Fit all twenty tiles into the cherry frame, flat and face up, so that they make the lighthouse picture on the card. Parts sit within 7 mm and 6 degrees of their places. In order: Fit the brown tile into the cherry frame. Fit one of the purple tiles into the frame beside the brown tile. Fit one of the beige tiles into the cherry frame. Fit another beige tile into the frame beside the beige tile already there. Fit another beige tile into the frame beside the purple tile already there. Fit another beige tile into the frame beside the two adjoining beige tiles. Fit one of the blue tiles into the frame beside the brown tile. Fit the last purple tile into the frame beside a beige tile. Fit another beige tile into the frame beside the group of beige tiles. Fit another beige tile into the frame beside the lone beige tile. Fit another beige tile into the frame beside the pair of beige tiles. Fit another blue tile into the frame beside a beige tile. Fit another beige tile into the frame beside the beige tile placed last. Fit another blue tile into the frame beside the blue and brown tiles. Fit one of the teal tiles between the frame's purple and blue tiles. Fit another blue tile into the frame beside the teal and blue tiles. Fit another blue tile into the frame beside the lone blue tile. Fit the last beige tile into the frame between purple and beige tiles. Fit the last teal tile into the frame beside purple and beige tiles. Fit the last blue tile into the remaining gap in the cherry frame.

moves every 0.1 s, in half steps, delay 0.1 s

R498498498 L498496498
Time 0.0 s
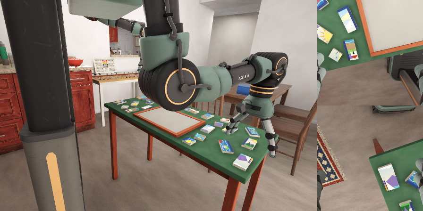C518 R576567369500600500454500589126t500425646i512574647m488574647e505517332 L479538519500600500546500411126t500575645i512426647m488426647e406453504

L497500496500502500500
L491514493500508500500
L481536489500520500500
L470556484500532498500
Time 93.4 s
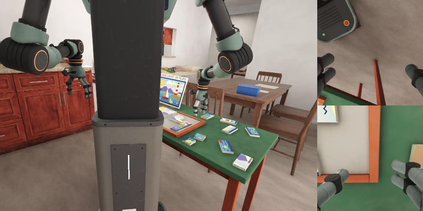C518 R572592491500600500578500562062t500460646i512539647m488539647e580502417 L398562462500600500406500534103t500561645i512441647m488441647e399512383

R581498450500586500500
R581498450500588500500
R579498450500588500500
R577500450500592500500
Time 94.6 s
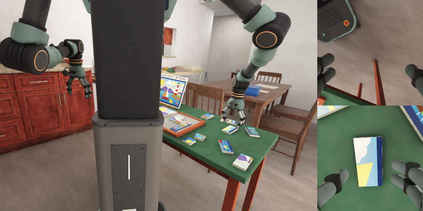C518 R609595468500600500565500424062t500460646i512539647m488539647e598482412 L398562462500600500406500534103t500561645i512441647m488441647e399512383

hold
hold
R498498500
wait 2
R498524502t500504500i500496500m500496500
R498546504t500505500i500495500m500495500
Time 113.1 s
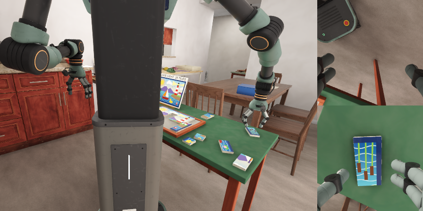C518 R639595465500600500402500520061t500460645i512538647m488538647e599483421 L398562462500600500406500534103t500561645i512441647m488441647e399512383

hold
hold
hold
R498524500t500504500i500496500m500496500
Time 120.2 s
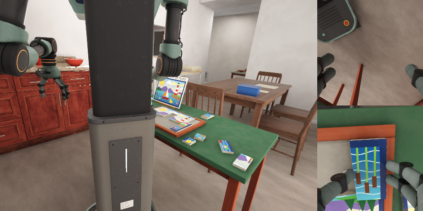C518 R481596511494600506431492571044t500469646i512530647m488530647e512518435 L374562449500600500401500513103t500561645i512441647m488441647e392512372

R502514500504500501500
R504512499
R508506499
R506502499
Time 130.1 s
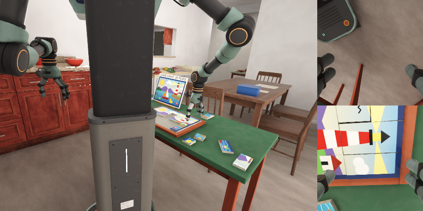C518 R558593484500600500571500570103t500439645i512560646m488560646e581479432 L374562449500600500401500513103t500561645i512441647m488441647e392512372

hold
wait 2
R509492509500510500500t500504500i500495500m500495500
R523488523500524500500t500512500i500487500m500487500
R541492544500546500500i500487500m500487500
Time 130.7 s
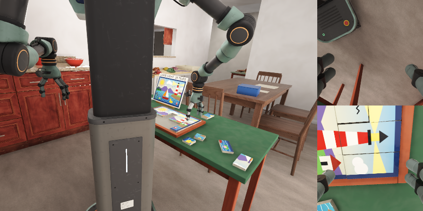C518 R560593485500600500575500566099t500441645i512557646m488557646e582478434 L374562449500600500401500513103t500561645i512441647m488441647e392512372

R555496560500568500500t500509500i500487500m500487500
R560498564500580500500t500505500i500494500m500489500
R562498565500586498500t500504500i500495500m500495500
R564498565500592498500t500506500i500495500m500496500
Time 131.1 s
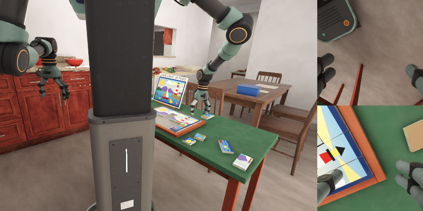C518 R572592498499600500598501520073t500452645i512544646m488542646e582479443 L374562449500600500401500513103t500561645i512441647m488441647e392512372

R562498565500592500500t500499500i500499500m500499500
R562504565500594500500t500501500i500496500m500495500
R558512562500594498500t500503500i500498500m500499500
R543514544500572498500t500505500
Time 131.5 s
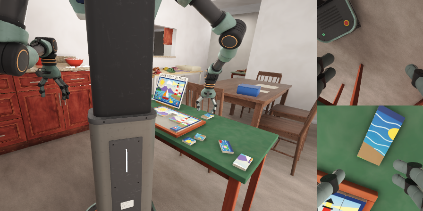C518 R586593512499600500587501451068t500454645i512540646m488539646e577486453 L374562449500600500401500513103t500561645i512441647m488441647e392512372

R525512527500546498500t500505500
R511506511500522498500i500497500m500498500
Ri500499500m500501500
R501498496502500498500
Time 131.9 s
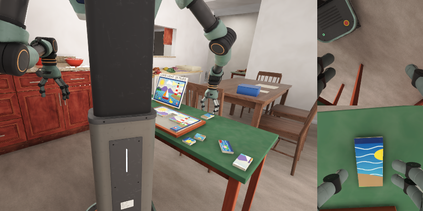C518 R591595518499600499568500427062t500459645i512538646m488538646e573489457 L374562449500600500401500513103t500561645i512441647m488441647e392512372

Ri500501500m500501500
hold
R498502500t500504500i500496500m500496500
R498522500t500505500i500495500m500495500
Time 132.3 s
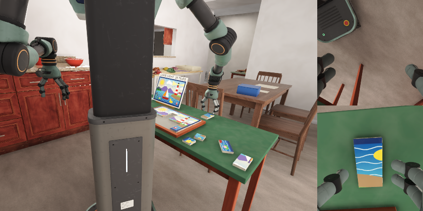C518 R591596518500600500568500427062t500460645i512538646m488539646e573489457 L374562449500600500401500513103t500561645i512441647m488441647e392512372

R496542499t500505500m500495500
R496540501t500505500i500495500m500495500
R498526500500500498500t500505500i500495500m500495500
R498512498t500505500i500495500m500495500
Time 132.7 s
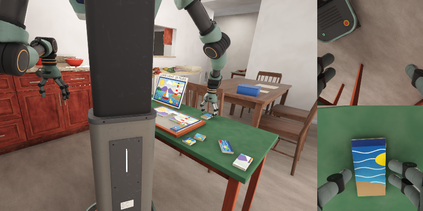C518 R590603518500600500568500427050t500466646i512533646m488533646e566495461 L374562449500600500401500513103t500561645i512441647m488441647e392512372

R498502498t500505500i500495500m500495500
Rt500501500i500501500m500495500
Rt500502500i500499500m500499500
Rt500506498i500496499m500497499
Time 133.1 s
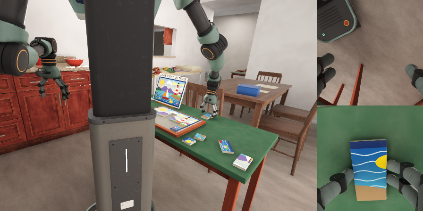C518 R590604518500600500568500427046t500468646i512531647m488531647e566495461 L374562449500600500401500513103t500561645i512441647m488441647e392512372

Rt500509498i500493499m500494499
Rt500509498
R498498498i500492499m500493499
R498486498
R498470498500496500500m500493499
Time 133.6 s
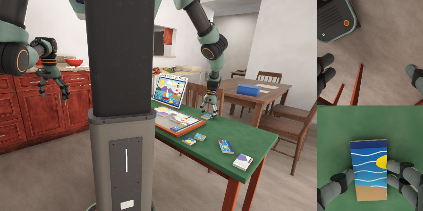C518 R590603518500600500568500427044t500469645i512530646m488530646e567495460 L374562449500600500401500513103t500561645i512441647m488441647e392512372

R491456493500474500500t500509498
R478450483500448500500
R459456471500422502500
R445466461500404502500
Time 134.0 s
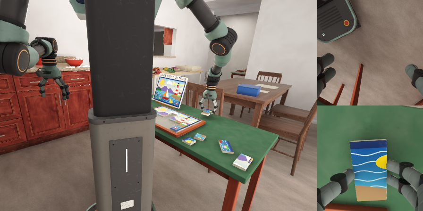C518 R587595516501600500586499449044t500469645i512530647m488530646e573489455 L374562449500600500401500513103t500561645i512441647m488441647e392512372

R441480458500402502500
R439490458500404502500
R441496460500408500500
R441498458500410500500
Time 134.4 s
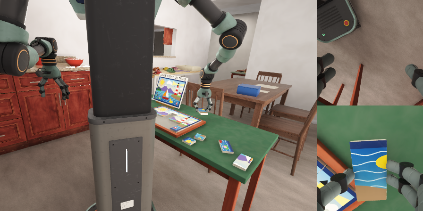C518 R573592506501600500596499528044t500469645i512530647m488530646e580482445 L374562449500600500401500513103t500561645i512441647m488441647e392512372

R439498458500414502500
R439498458500414502500
R441498458500418500500
R441498458500422500500
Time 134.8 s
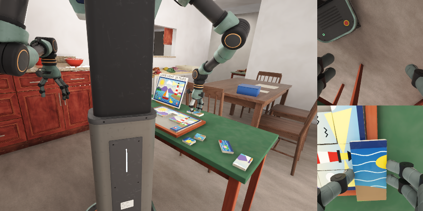C518 R560592497500600500560500580044t500469645i512530647m488530646e579483438 L374562449500600500401500513103t500561645i512441647m488441647e392512372

R441498458498424500500
R439498458498424500500
R441498460500430502500
R439498458500432502500
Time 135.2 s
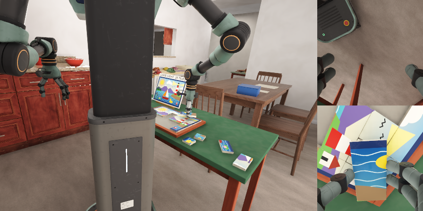C518 R547592488500600500508500600044t500469645i512530647m488530646e575487430 L374562449500600500401500513103t500561645i512441647m488441647e392512372

R441498458500434500500
R439498458500436500500
R439498458500440500500
R441500460500444500500
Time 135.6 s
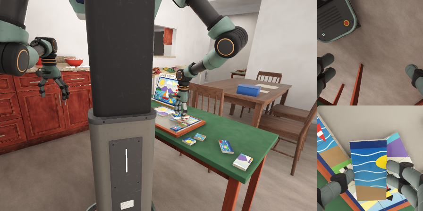C518 R534592479500600500461500592044t500469645i512530647m488530646e566493419 L374562449500600500401500513103t500561645i512441647m488441647e392512372

R441508460500448500500
R444516463500454500500
R457520470500468500500
R474518483500482500500
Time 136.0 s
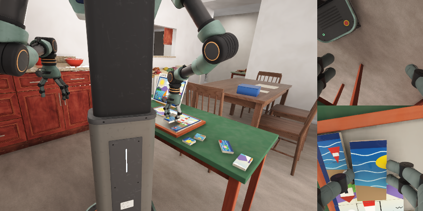C518 R522595471500600500433500574044t500469645i512530647m488530646e552499408 L374562449500600500401500513103t500561645i512441647m488441647e392512372

R487510492500490500500
hold
hold
hold
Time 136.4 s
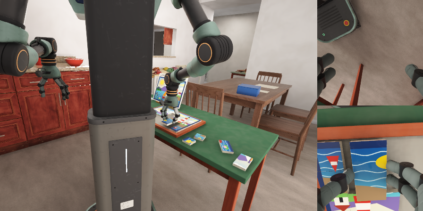C518 R521596471500600500430500571044t500469645i512530647m488530646e549500407 L374562449500600500401500513103t500561645i512441647m488441647e392512372

hold
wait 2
R500500500
hold
hold
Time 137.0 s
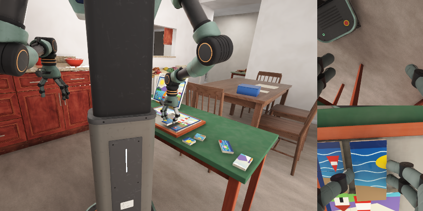C518 R521597471500600500430500571044t500469645i512530647m488530646e549500407 L374562449500600500401500513103t500561645i512441647m488441647e392512372

hold
R498506500502502502500
R498514500
R500512500
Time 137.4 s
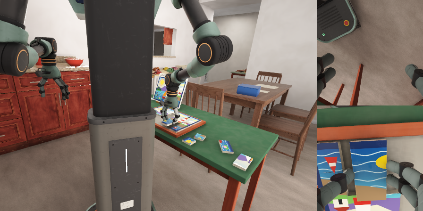C518 R521598471499600501431499572044t500469645i512530647m488530646e549501407 L374562449500600500401500513103t500561645i512441647m488441647e392512372

R502506502
hold
R502500500
R502504500
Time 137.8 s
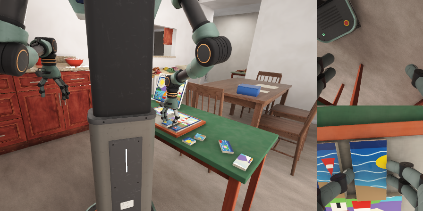C518 R521599471499600501431499572044t500469645i512530647m488530646e549501408 L374562449500600500401500513103t500561645i512441647m488441647e392512372

R500506500
hold
R500502500
hold
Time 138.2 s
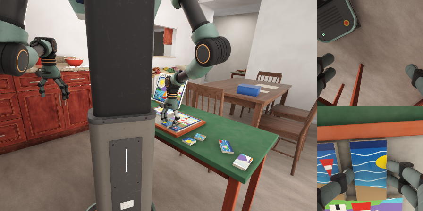C518 R521601471499600501431499572044t500469645i512530647m488530646e548501408 L374562449500600500401500513103t500561645i512441647m488441647e392512372

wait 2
R500500500t500504499i500496499m500497499
Rt500501500i500499500m500499500
R500500500t500498500i500502500m500502500
R500498500498500498500t500497500i500503500m500503500
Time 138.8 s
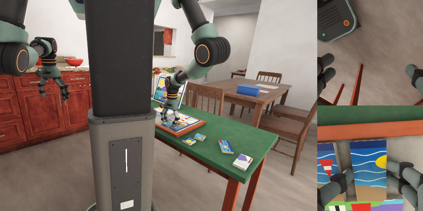C518 R521601471499600501431499572045t500468645i512530647m488531646e548502408 L374562449500600500401500513103t500561645i512441647m488441647e392512372

R498494500487500488500t500496500i500504500m500504500
R498490500479500479500
R505490495484500484500
R512494487493500493500
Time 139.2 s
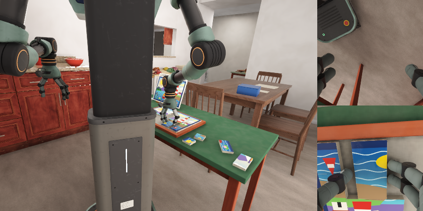C518 R521600471509599491431512571052t500465645i512534647m488534646e543506411 L374562449500600500401500513103t500561645i512441647m488441647e392512372

R516498482
R516500482
R514500486
R509498491
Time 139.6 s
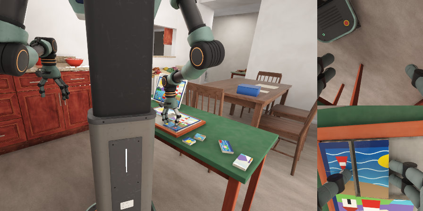C518 R524599467510599489431515571054t500464645i512535647m488535647e545504409 L374562449500600500401500513103t500561645i512441647m488441647e392512372

R502490496
R500480500502500502500
R502474500513500512500
R502472498520500519500
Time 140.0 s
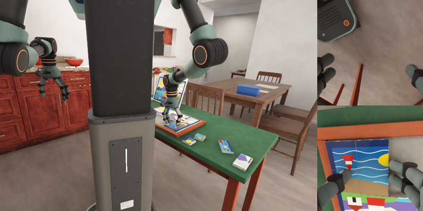C518 R524597467509599491431512571054t500464645i512535647m488535647e550500407 L374562449500600500401500513103t500561645i512441647m488441647e392512372

R500480498516500516500
hold
hold
hold
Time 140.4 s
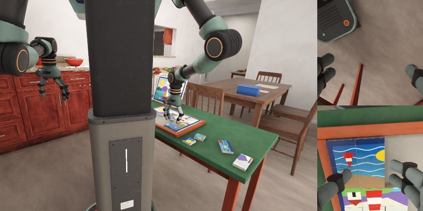C518 R525593467500600500430500572054t500464645i512535647m488535647e555495405 L374562449500600500401500513103t500561645i512441647m488441647e392512372

hold
hold
B499502497
B498508486
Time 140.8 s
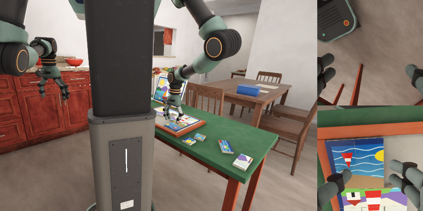C518 R525594467500600500431500572054t500464645i512535647m488535647e555495405 L374562449500600500401500513103t500561645i512441647m488441647e392512372

B496517472
B494525458
B492532447
B491538437
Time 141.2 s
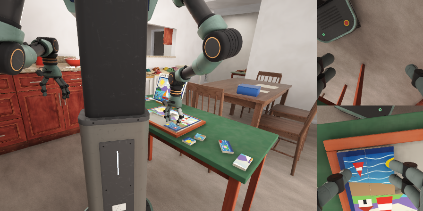C518 R524594456500600500438500578054t500464645i512535647m488535647e546496389 L372562453500600500403500522103t500561645i512441647m488441647e379512375

B490542431
B490542428
B491542428
B492540433
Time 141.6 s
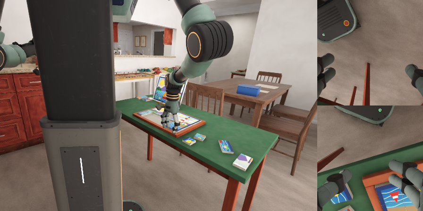C518 R517593432500600500456500590054t500464645i512535647m488535647e525495362 L367562461500600500409500542103t500561645i512441647m488441647e359512384

B492536439
B493530450
B494523460
B496514476
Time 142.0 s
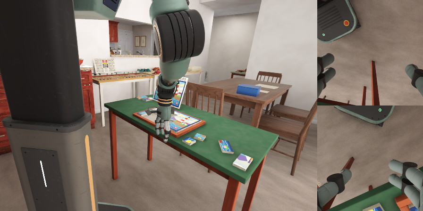C518 R507593415500600500472500596054t500464645i512535647m488535647e505495346 L365562469500600500418500557103t500561645i512441647m488441647e345512394

B498506489
hold
hold
hold
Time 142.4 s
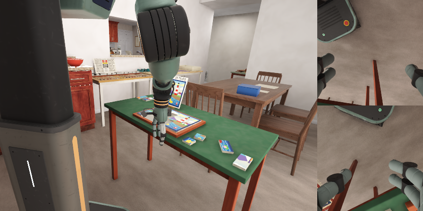C518 R506594412500600500475500597054t500464645i512535647m488535647e503495344 L366562471500600500420500560103t500561645i512441647m488441647e344512395

hold
hold
hold
hold
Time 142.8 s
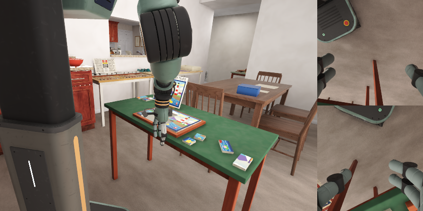C518 R506593413500600500475500597054t500464645i512535647m488535647e503495344 L366562471500600500420500560103t500561645i512441647m488441647e344512395

hold
R517494510500488500500t500496500i500504500m500504500
R540488521500472500500
R568490537500458500500
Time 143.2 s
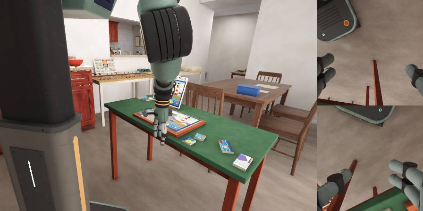C518 R508593414500600500468500595057t500463645i512536647m488537647e508495346 L366562471500600500420500560103t500561645i512441647m488441647e344512395

R591496548500448500500t500498500
R603498558500446500500
R603500558500452500500
R601500558500458500500
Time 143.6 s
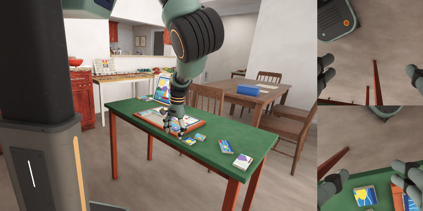C518 R528592425500600500436500577061t500460645i512539647m488539647e526494358 L366562471500600500420500560103t500561645i512441647m488441647e344512395

R600500555500464500500
R602504556500470500500
R598510553500478498500
R570514539500486498500
